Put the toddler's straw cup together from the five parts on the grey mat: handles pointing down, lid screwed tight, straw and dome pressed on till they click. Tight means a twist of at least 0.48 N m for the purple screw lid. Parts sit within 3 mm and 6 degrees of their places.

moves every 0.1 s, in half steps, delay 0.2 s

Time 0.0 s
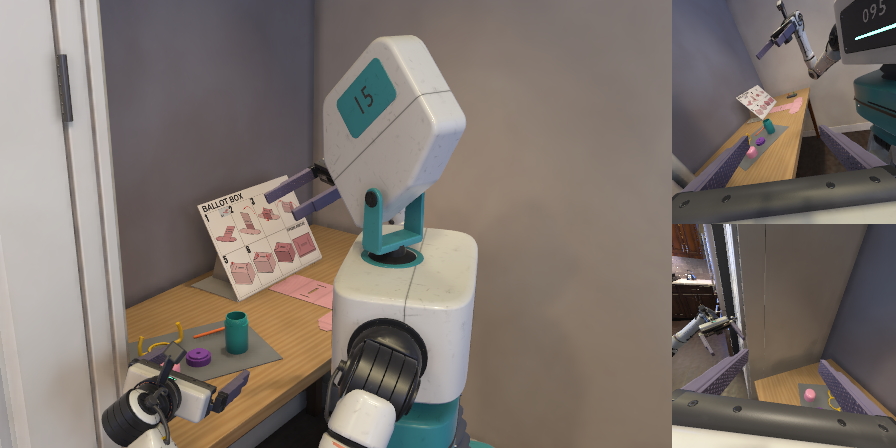C518 R474607607419537454451503587128e549653653 L451652525521523595594521474128e487683430

hold
L504510503498498498500
L507526505499492494500
L513550508498484487500
L520576512497478481500
L527596517497472475500
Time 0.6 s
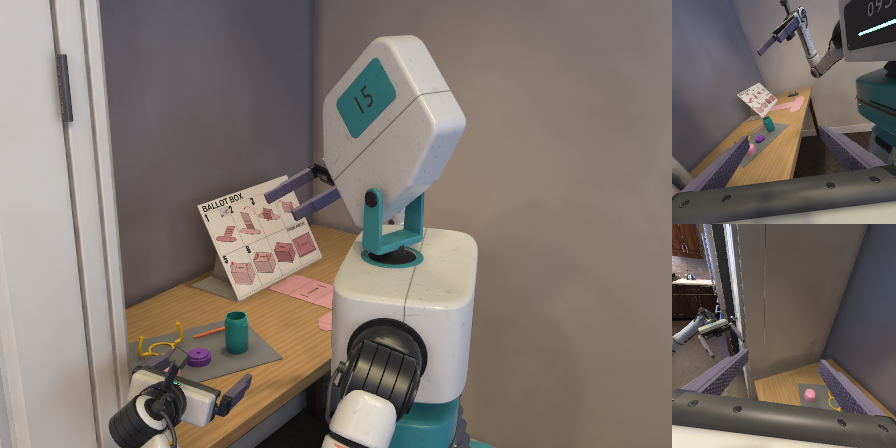C518 R474608607420537454451503587128e549653653 L452658526516524596597516480128e494685429

L531610520497466471500e630526502
L529610518497466471500e632518510
L528602515499470473500e619508518
L522582512500476480500
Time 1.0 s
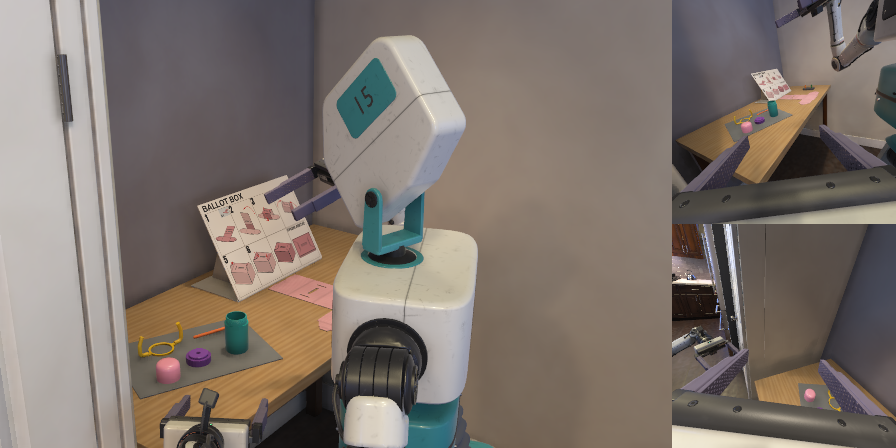C518 R474607607420537454451503587128e549653653 L458681530498524597600495503128e521691429

L515556509499484486500
L509530504499492492500
L504512501
hold
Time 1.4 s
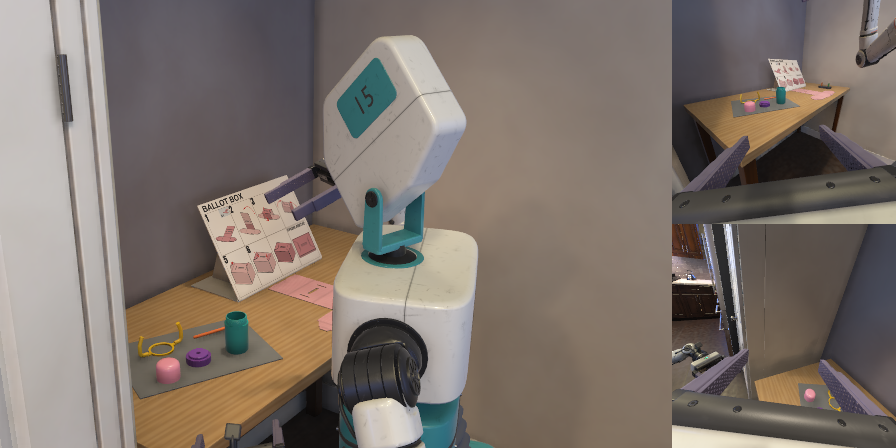C518 R474607607419537454451503587128e549653653 L462694532488524596597483517128e535691432

hold
hold
B500500498
B500500493
B501500486
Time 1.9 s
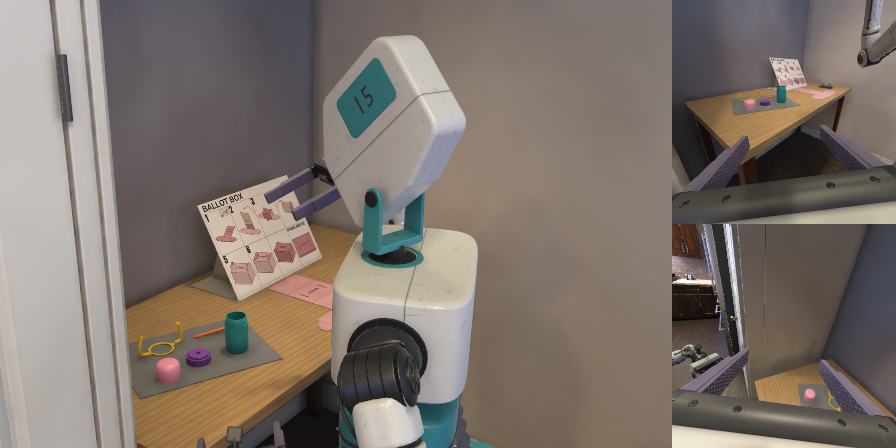C518 R474607607419537454451503587128e550653653 L462694532488524596597484516128e535691432

B501500479
B501500473
R502500500 B502500466
B502500460
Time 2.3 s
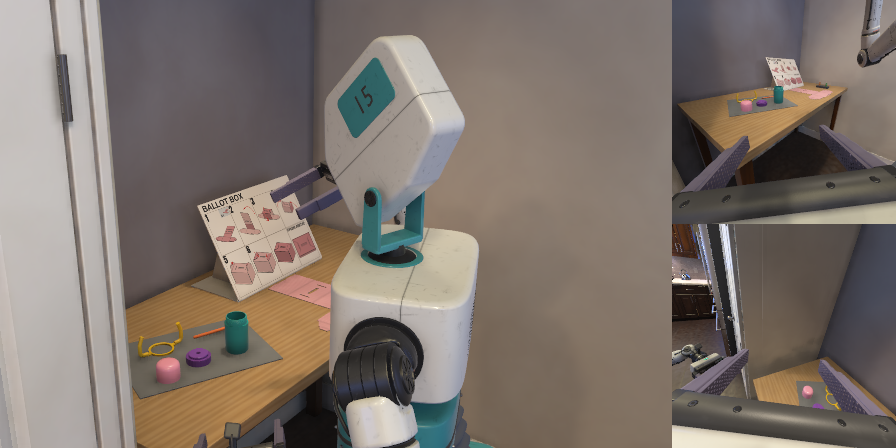C518 R479608611417537459457503590128e557653652 L462694537494524597598484510128e529691432

L500500502 B502500454
B502500448
B503500443
R500500502 B503500438
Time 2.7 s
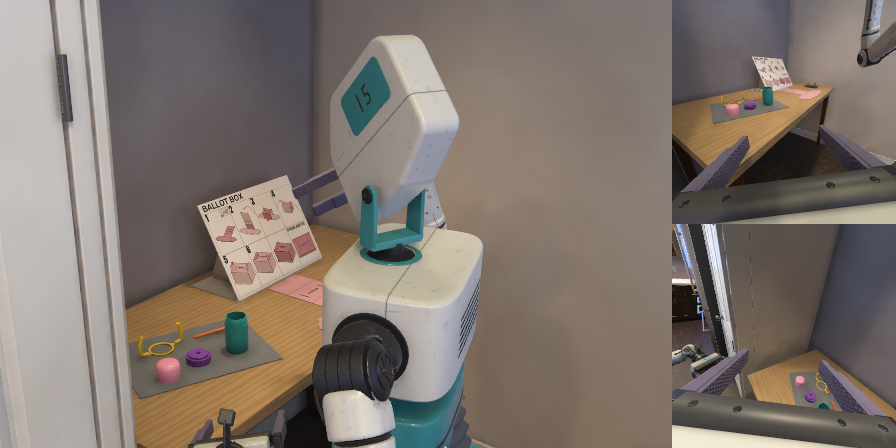C518 R490608618412537469468503595128e574653649 L464694547505524597599484499128e516691436

B503500434
R502500500 B503500430
B504499426
B504499423
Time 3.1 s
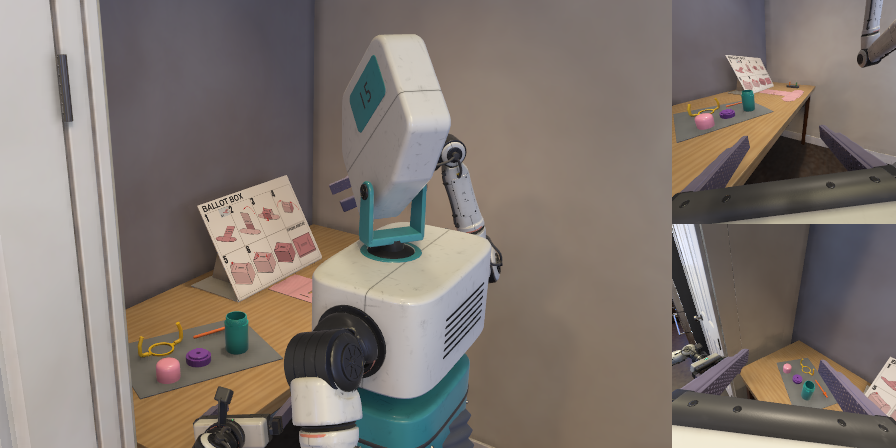C518 R509607628408537486487503599128e598654641 L470694562524524594597484480128e499691443

B504500421
L502500500 B504500419
B504500418
B504500417
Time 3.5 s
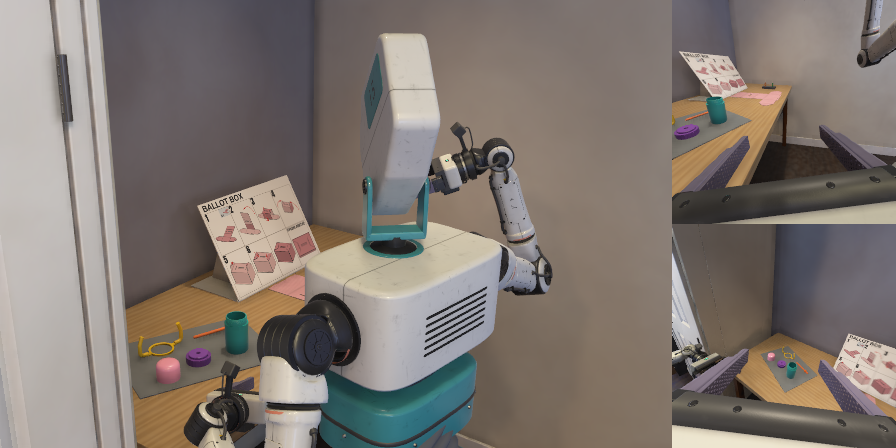C518 R534608634407537509510503599128e624654625 L480694580546524586589484457128e480691458

B504500417
B504499417
B504499418
B504500420
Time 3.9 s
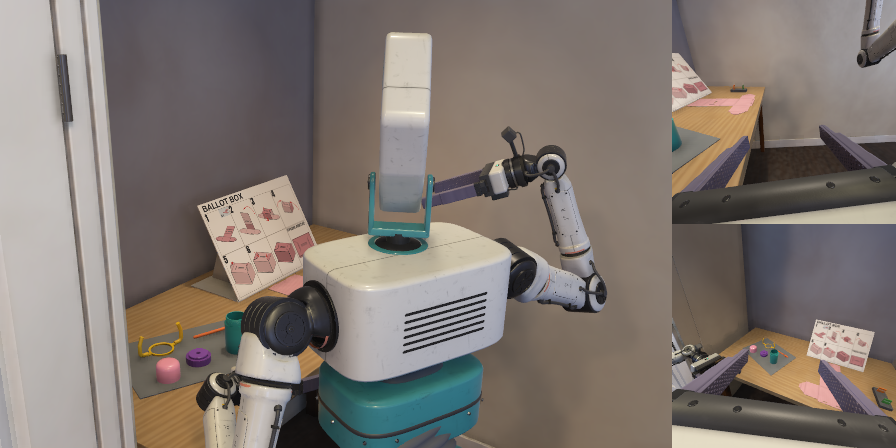C518 R565607633414537534538503592128e646654602 L498694596568524569573484434128e465691477

B503500422
L498500500 B503500424
B504500428
B504500432
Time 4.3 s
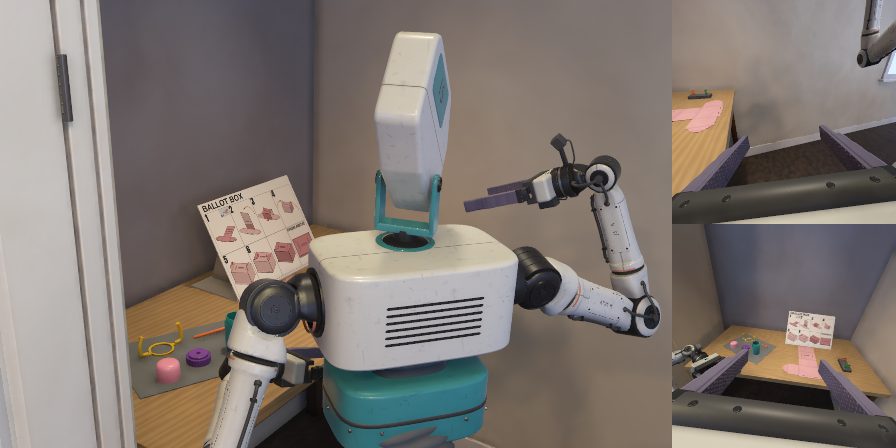C518 R587607626423537552557503582128e662654576 L514694605581524553557483420128e455691498

B503499436
B502499440
B502500445
B503500450
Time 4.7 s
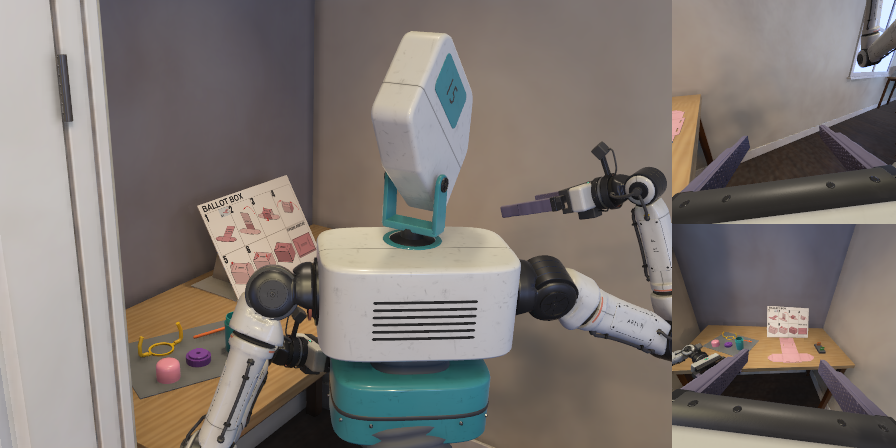C518 R606607616435537567573503569128e669654552 L531694610590524535540484410128e451691516

R498500502 B503500456
B502500463
L498500500 B501500469
B501500475
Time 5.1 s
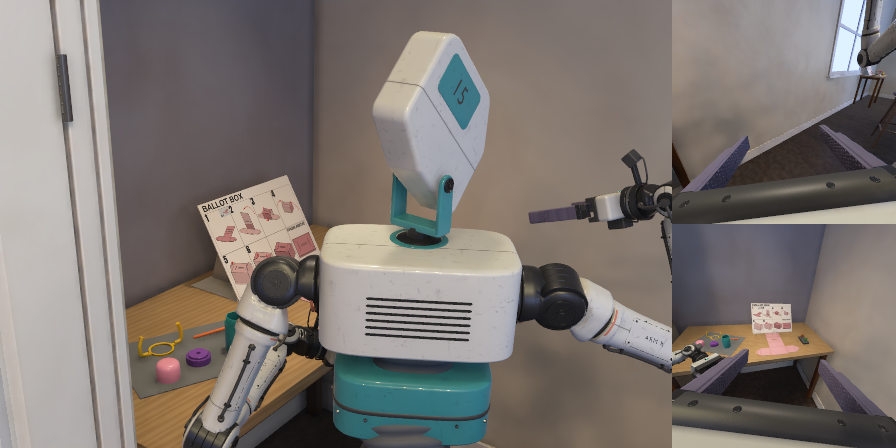C518 R619608607446537575582503557128e671654535 L543694611595525522526483405128e450691530

B501500482
R498500502 B500500489
R498500502 B501500496
B508500500
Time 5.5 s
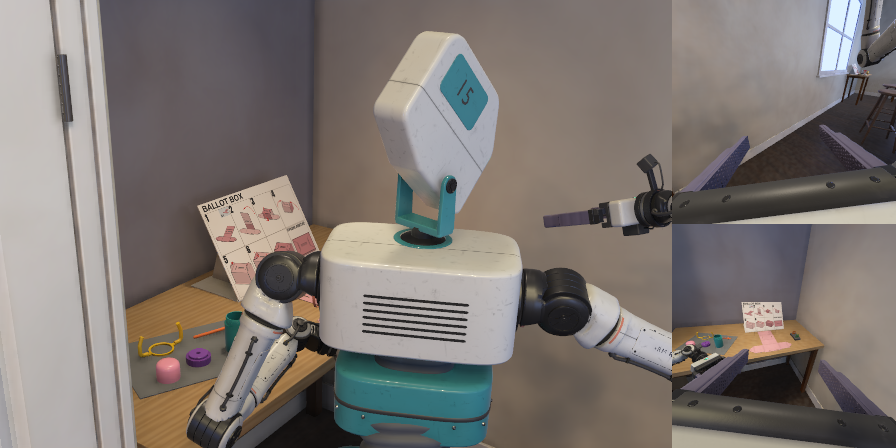C518 R624608601451537579586503551128e672653527 L548694611596525515519484403128e450691535

B522500501
B537500500
B548500499
B555500500
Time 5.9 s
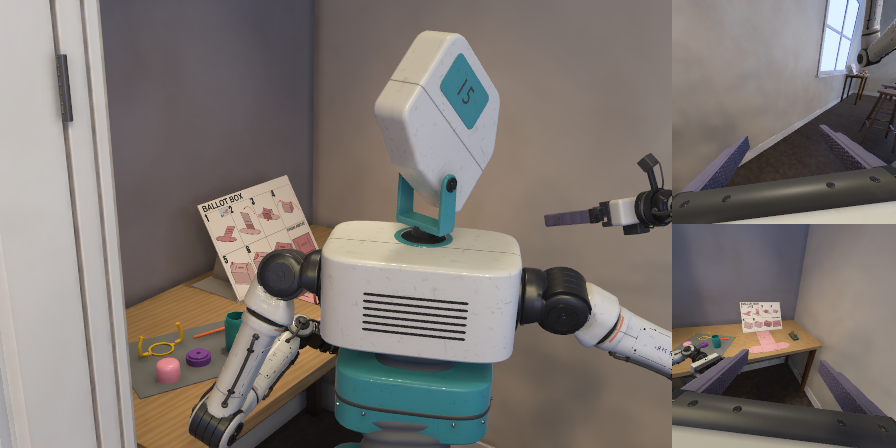C518 R625607607451537579586503551128e673653536 L550694617596524515519484403128e452691543

B556500500
B553500500
B545500500
B533500500
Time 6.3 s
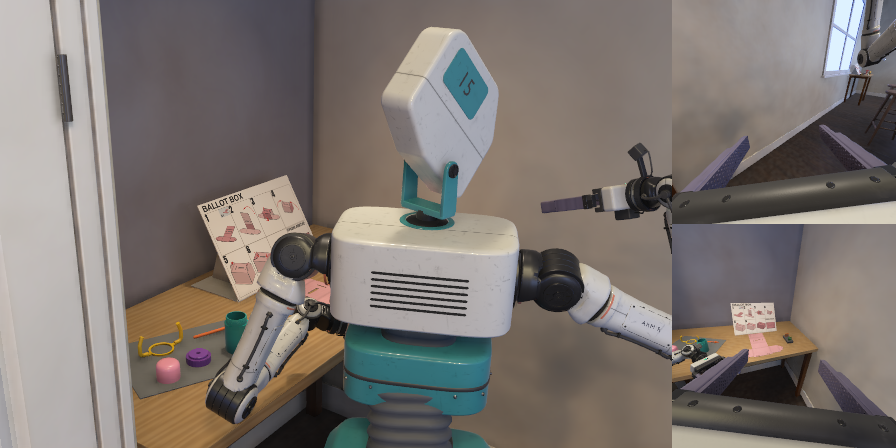C518 R629608631451537579586503551128e677653560 L554694641596524515519483403128e456691567

B518500500
B505500501
B499500506
B499500514
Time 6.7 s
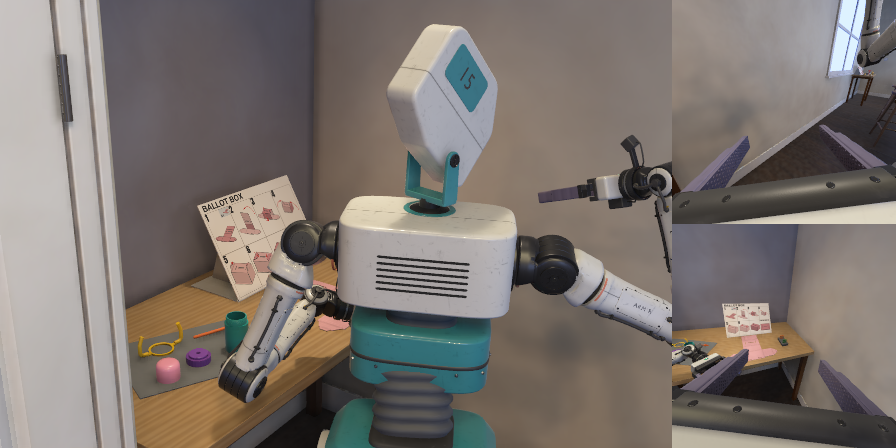C518 R631608644451537579586503551128e679653569 L556694653596525515519483403128e458691577

B501500522
B502500529
L498500500 B503500535
B503500542
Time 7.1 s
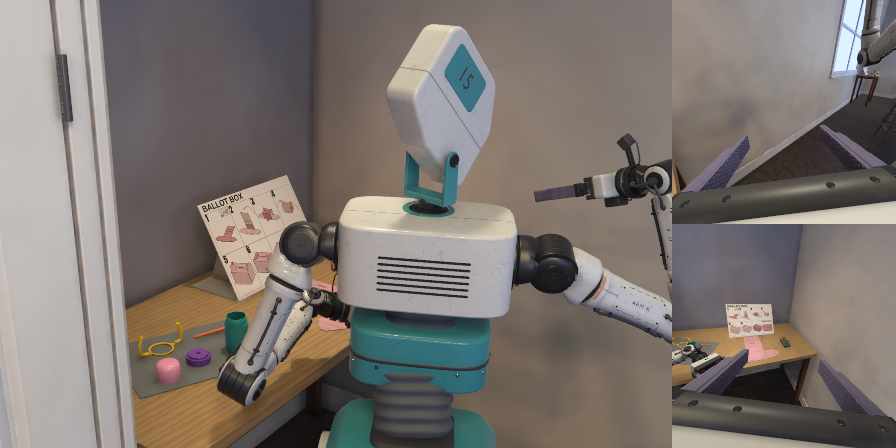C518 R626608648446537576582503557128e679653577 L551694653595525521525484405128e457691571

R498500502 B503500549
R498500502 B503500555
L500500500500498500500 B503500560
B503500565
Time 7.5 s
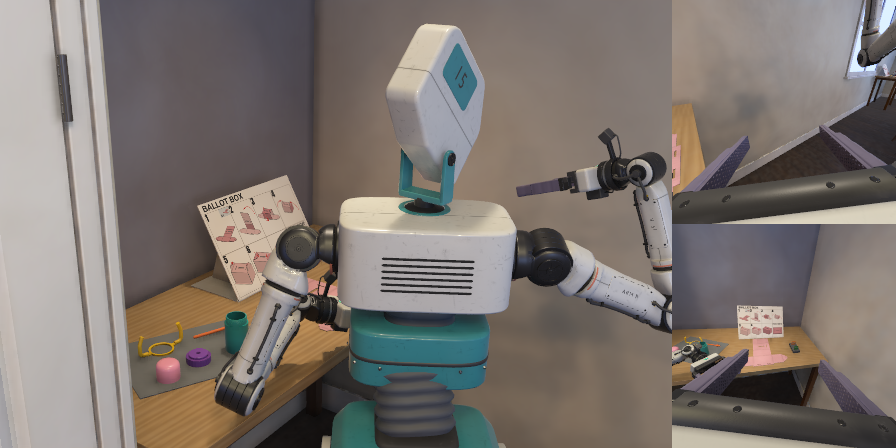C518 R616607659437537569575503566128e676653598 L540694654591524532537484409128e458691559

L500500500 B503501570
B504501574
B504500577
R500500502 B504500579
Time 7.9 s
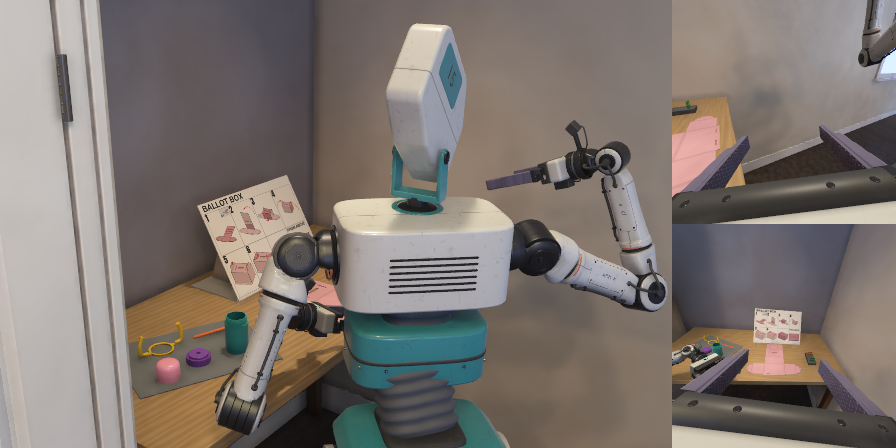C518 R596608672425537554560503580128e667653626 L523694653582525551556484418128e462691542

L500500500 B504500581
B504500582
B504500582
B504501582
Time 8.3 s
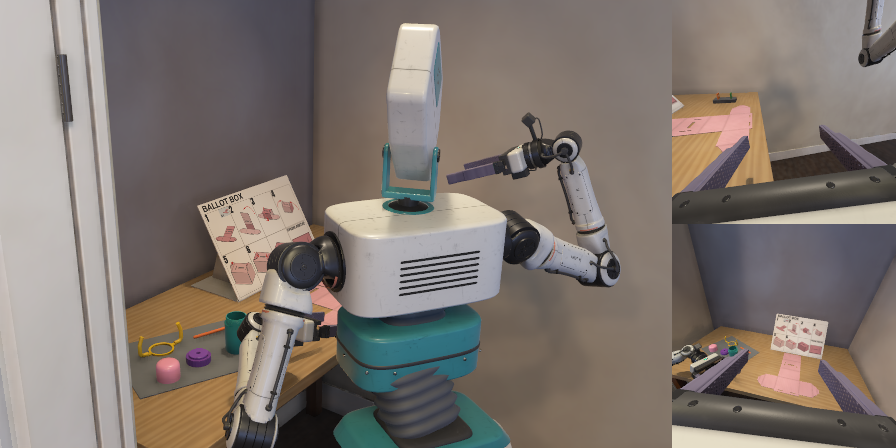C518 R570607683414537534538503592128e650653656 L503694646567525570574484435128e472691524

B504501581
B504500580
B503500577
B503500574
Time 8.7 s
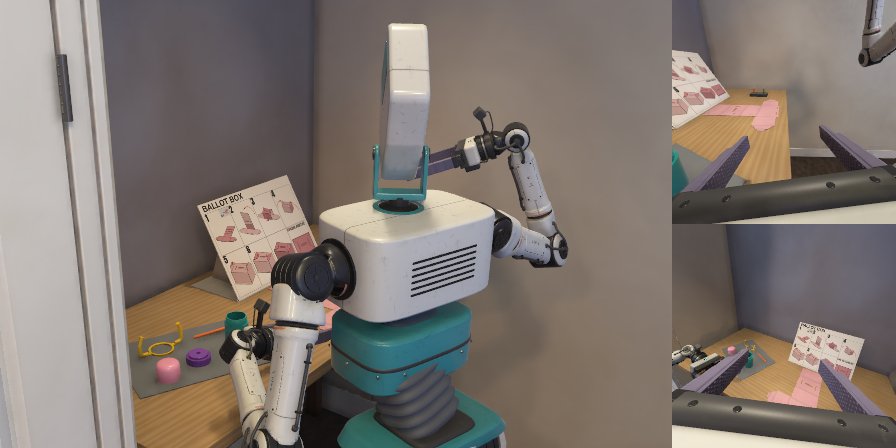C518 R540607687408537512514503599128e625653681 L486694635548525584588484455128e486691509

B504500570
B504500566
B503501561
B502501556
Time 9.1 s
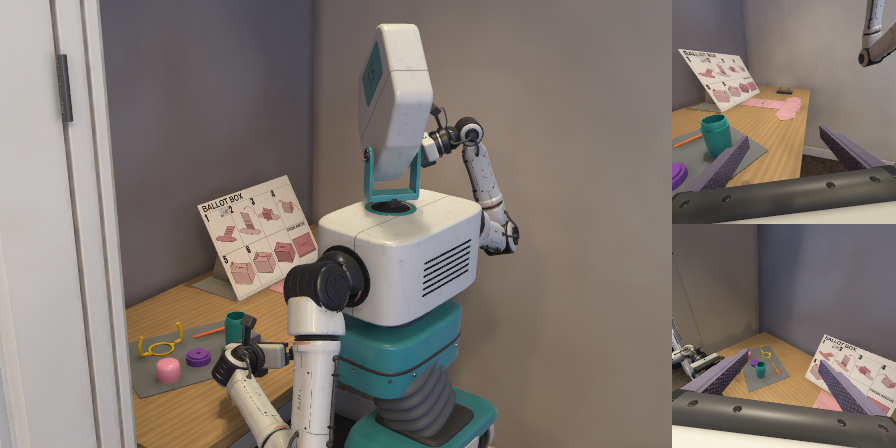C518 R515607685408537491492503600128e600653697 L473694621528525593596484476128e501691499

B502500550
R502500500 B502500544
L502500502 B502500537
B502500530
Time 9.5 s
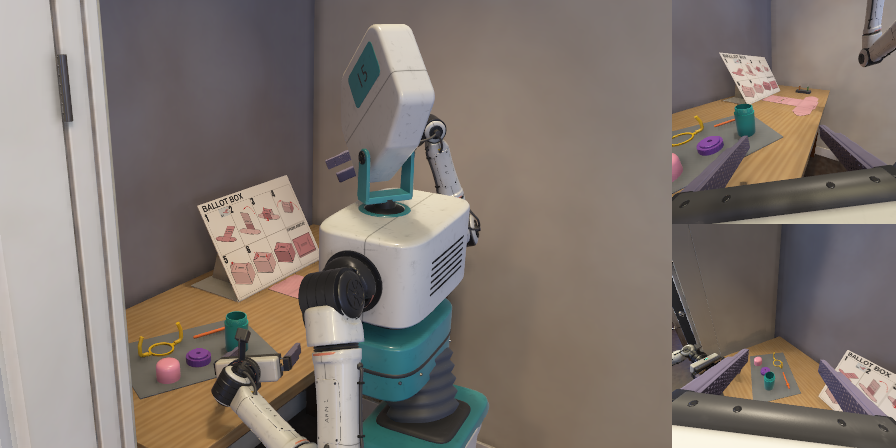C518 R496607679410537476475503597128e579653704 L466694609512524596598484492128e512691493

B501500522
R502500502 B501500515
B500500508
R502500500 L500500502
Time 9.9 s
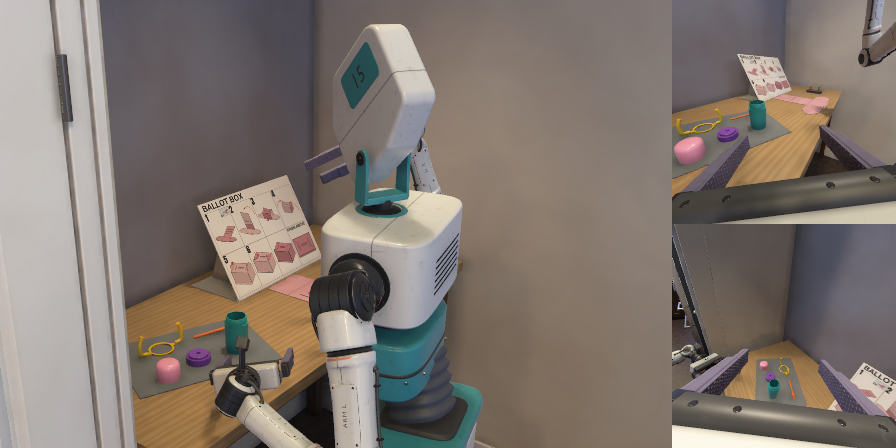C518 R487608675413537468467503594128e569653707 L463694603504524597599484500128e518691491

hold
L500500500
hold
hold
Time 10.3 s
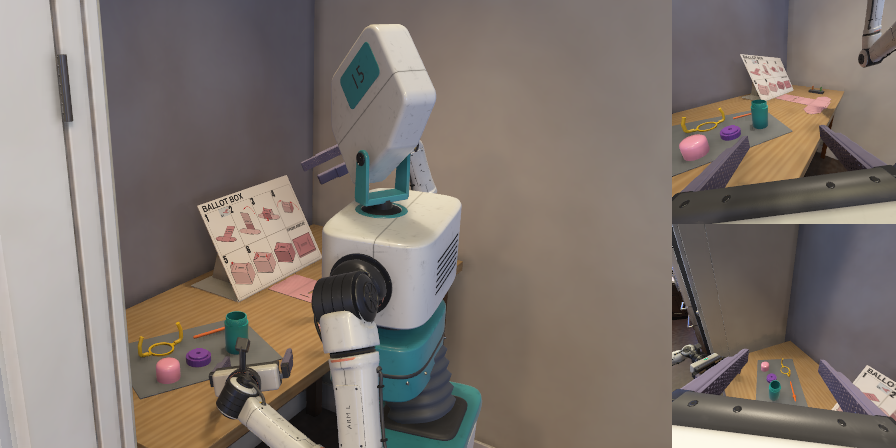C518 R487608675413537468466503594128e569653707 L462694603503524597599484501128e519691491

R498502500
R488510498502498498500
R472522497503496496500
R452538495505492493500
R434554494508488491500
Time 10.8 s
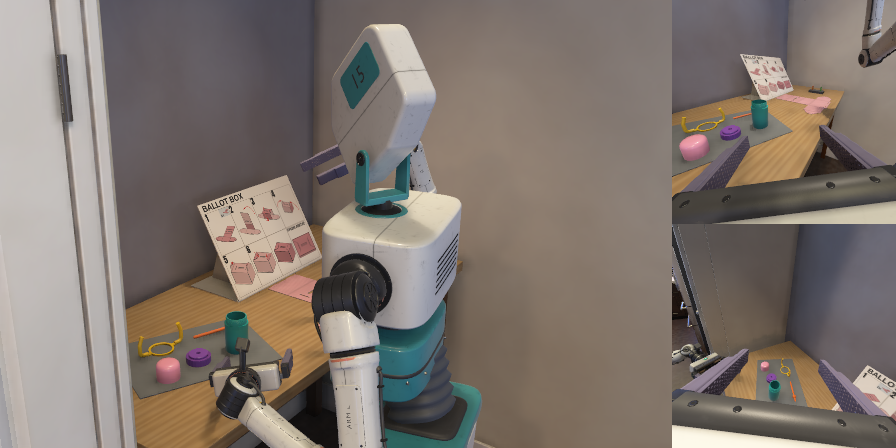C518 R485609674414538467465503594128e569653707 L462694603503524597599484501128e519691491

R422568492508488491500
R416578491508486489477
R416582491508486489500
R421582489508486491460e504432521
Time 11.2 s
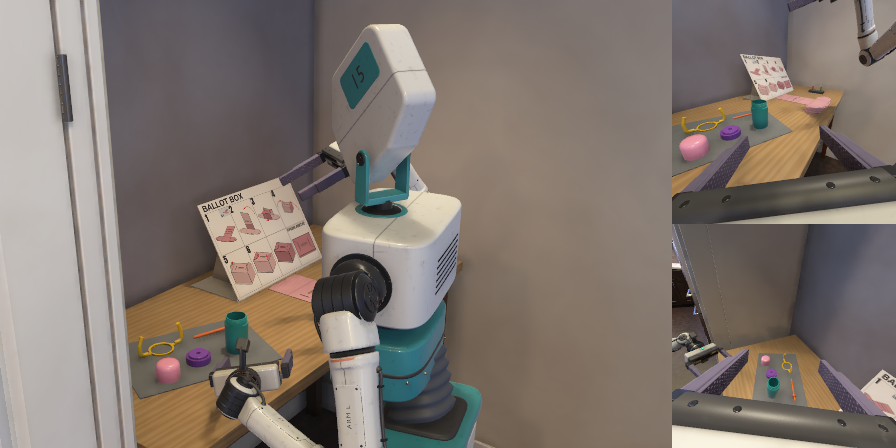C518 R470622672420546462457501590128e570648709 L462694603503525597599484501128e519691491

R436572494507490495460e505426517
R451562499507494497460e484474509
R456554498505494497469e449532503
R446562496505492495500e427560497
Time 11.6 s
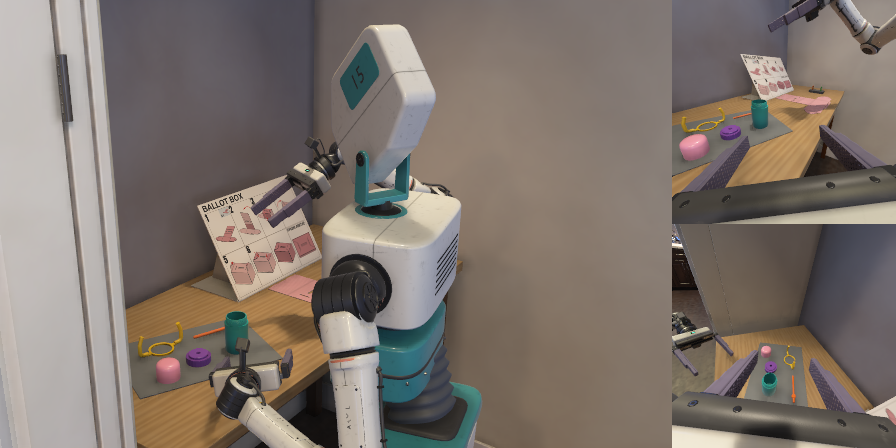C518 R455639671427554457449499586076e569637712 L462694603503525597599484501128e519691491

R434580492505488493500
R430592491506488491500
R430596491508488491500
R432596493507488493500
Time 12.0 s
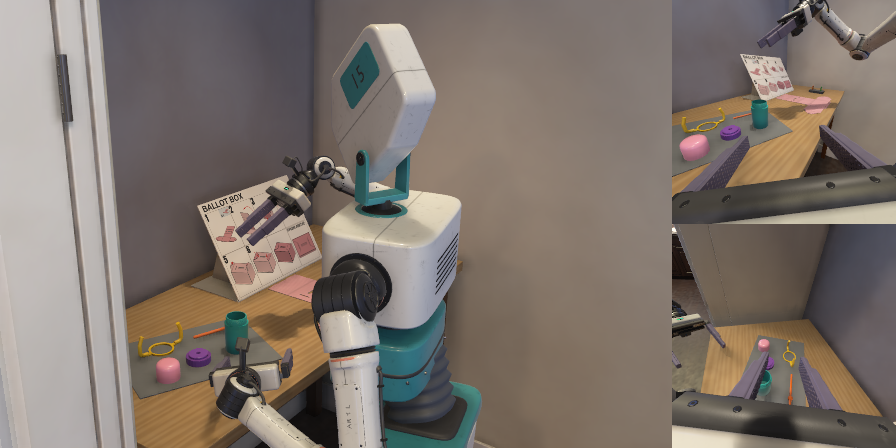C518 R442655669434558453442499581056e551650710 L462694603503525597599484501128e519691491

R432596493507488493500
R432596495505488493500
R432596495505488493500
R438594497507490493500
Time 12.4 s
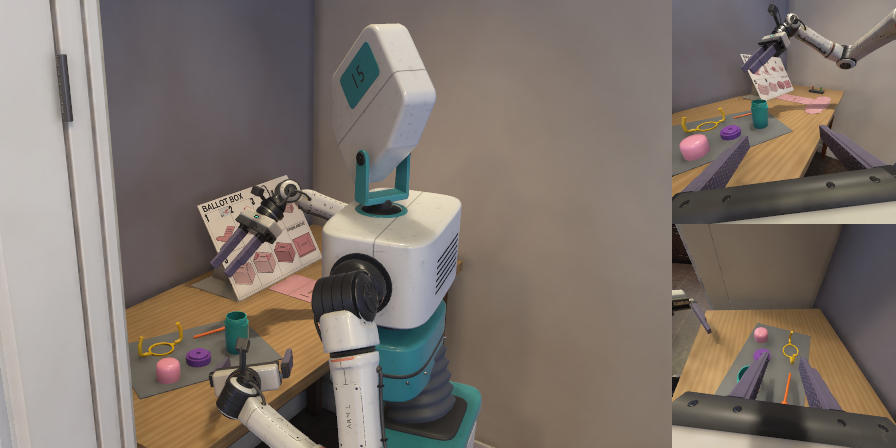C518 R427676668442564450434499575056e534659704 L462694603503525597599484501128e519691491

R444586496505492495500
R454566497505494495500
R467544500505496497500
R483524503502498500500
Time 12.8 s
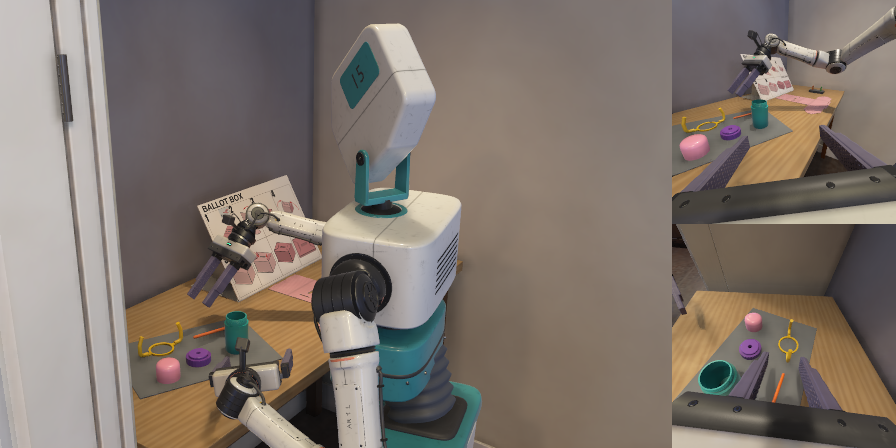C518 R413697666451570447427500568056e519662696 L462694603503525597599484501128e519691491

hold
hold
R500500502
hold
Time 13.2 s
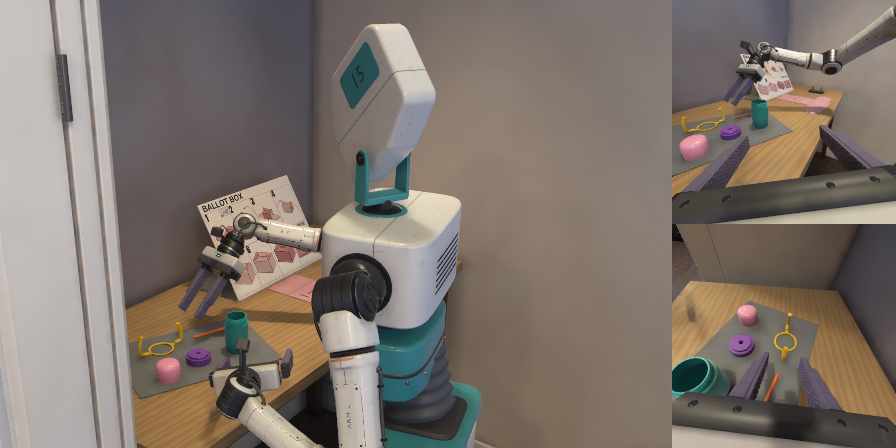C518 R411700666452570447426500567056e517662695 L462694603503525597599484501128e519691491

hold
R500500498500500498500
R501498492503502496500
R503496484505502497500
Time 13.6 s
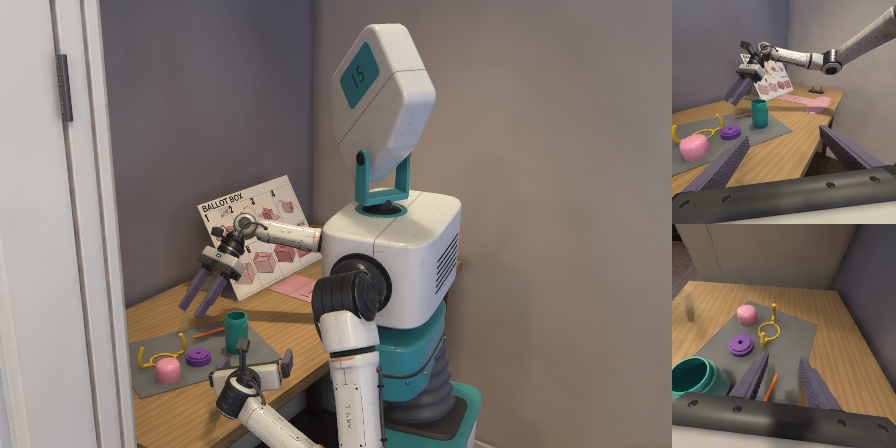C518 R410700666452570447426500567056e517662695 L462694603503525597599484501128e519691491

R506496481505502497500
R505498483505502497500
R502500488503502496500
R501500496
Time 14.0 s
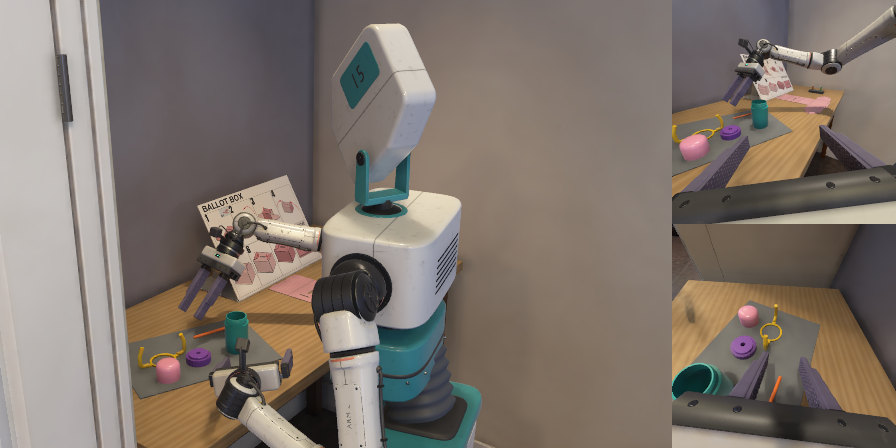C518 R411699663453573450427499568056e517662695 L462694603503524597599484501128e519691491

R500500498500500500500
hold
hold
R504500491500502498500
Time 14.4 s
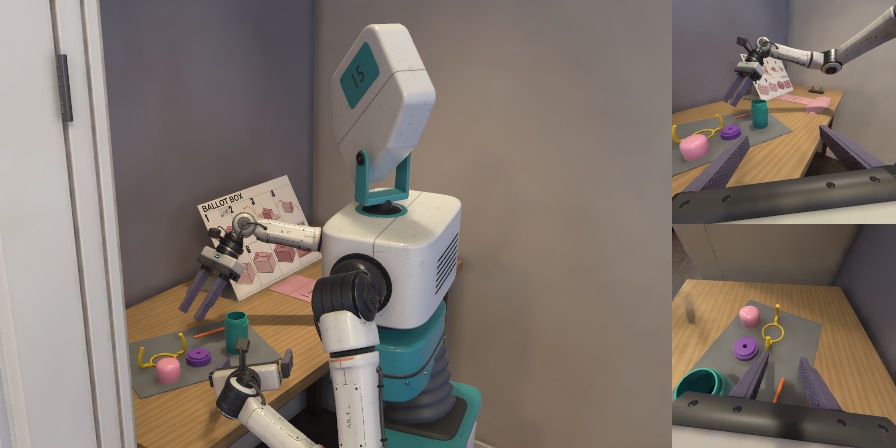C518 R412699662453574451427499569056e517662695 L462694603503525597599484501128e519691491

R508498477503504496500
R513498464505504497500
R516500456505506495500
R515500462505506495500
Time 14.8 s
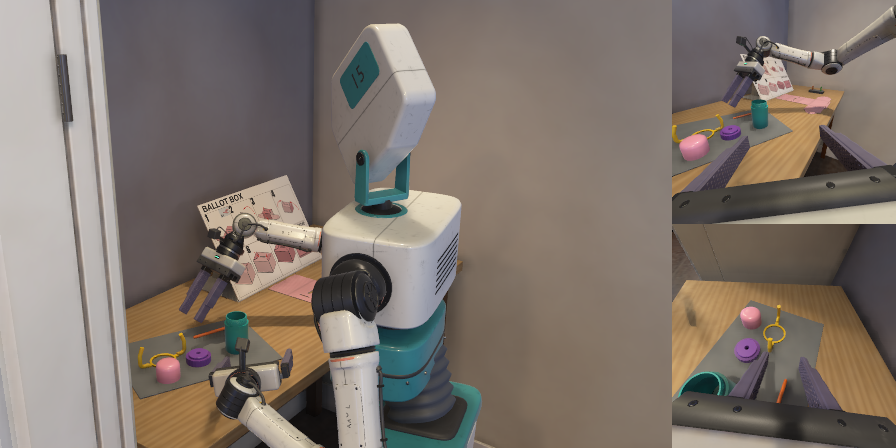C518 R413699659454575453429500570056e518662695 L462694603503525597599484501128e519691491

R511500472503504496500
R505500485
hold
hold
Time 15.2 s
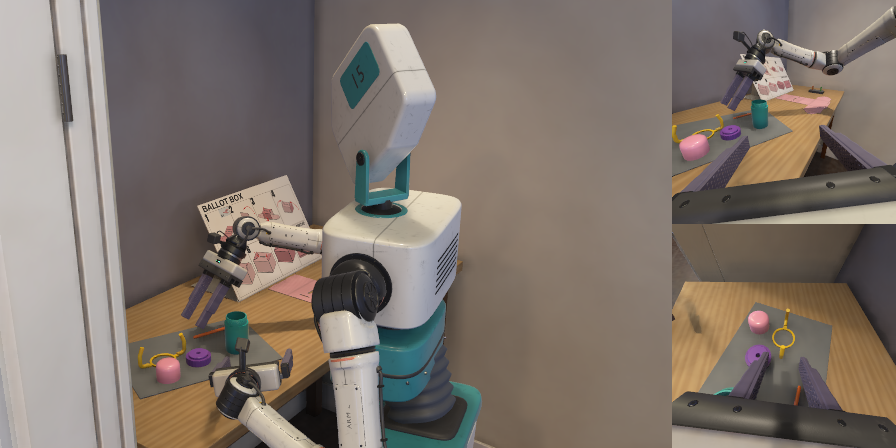C518 R415699651454578457432500573056e518663695 L462694603503524597599484501128e519691491

hold
hold
R497506495
R490516490
R483532485
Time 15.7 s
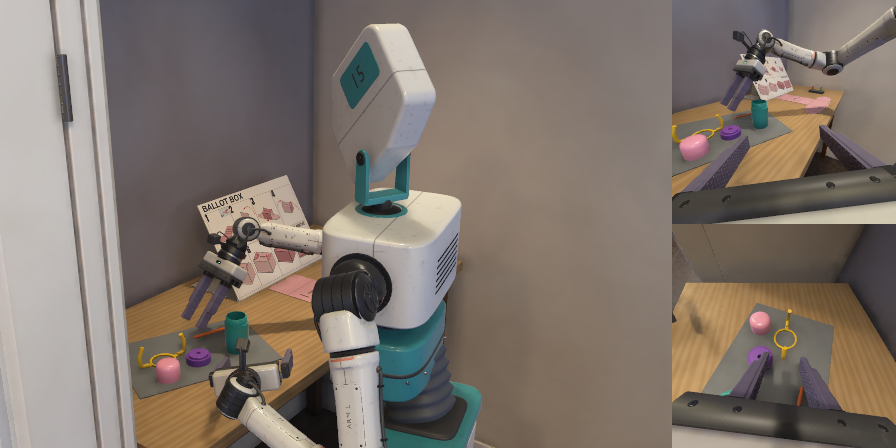C518 R415699651454578457431500573056e518663694 L462694603503525597599484501128e519691491

R477540480
R478540478
R479534482502500500460
R486522487502500500460
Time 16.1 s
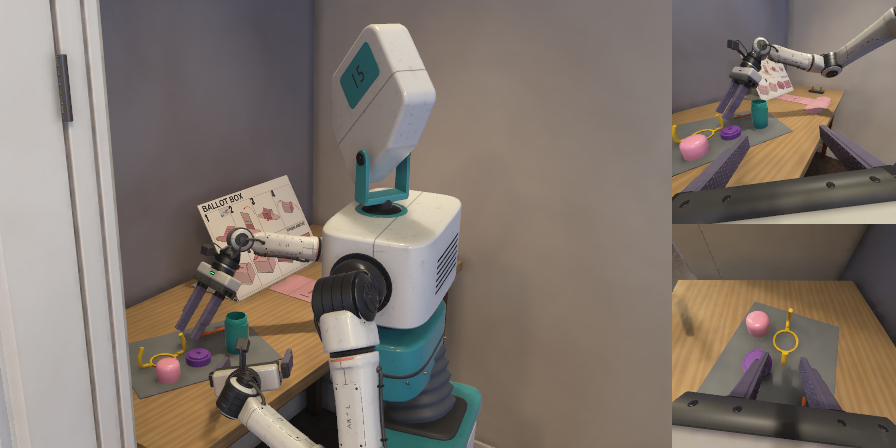C518 R411707646454578457431500573056e514665690 L462694603503525597599484501128e519691491

R493510493500500500460
R496506499
R498502500500500500460
R500500500500500500479
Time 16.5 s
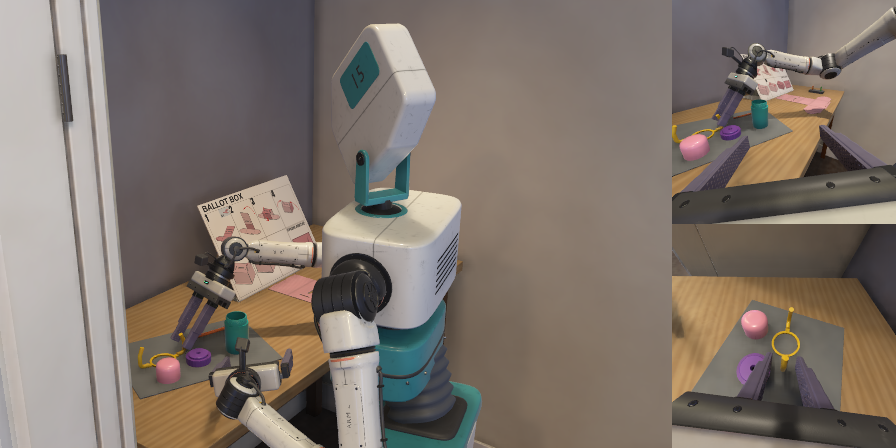C518 R409711645455578457431500573016e512666688 L462694603503525597599484501128e519691491

hold
hold
hold
hold
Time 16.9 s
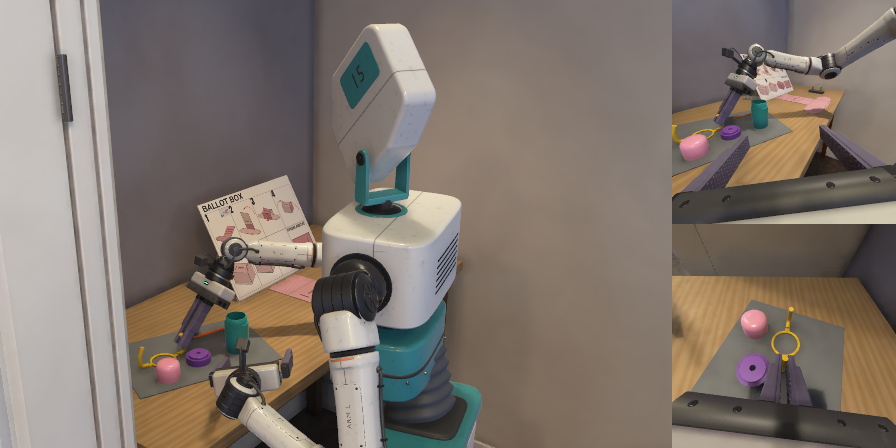C518 R409711645455578457431500573009e512666688 L462694603503525597599484501128e519691491

R500488500 L493490505502498490500
R500472500500498502500 L484476511502498478500
R501452504501490508500 L472460517503496462500
R506436509499478516500 L463446524504496446489
R512422514496462530500e521494520 L456434528504496436500
